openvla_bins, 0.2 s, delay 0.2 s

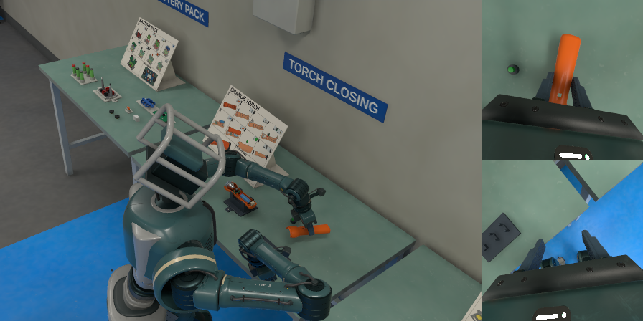R 104 388 1628, 36 71 60, 19 58 -79, 72. L 249 248 1875, 27 71 65, 29 59 -76, 34. Base. Camera 1339, 5 -82 -58

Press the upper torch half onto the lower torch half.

128 128 128 128 128 128 167 101 114 136 124 151 147 53 128 128 128
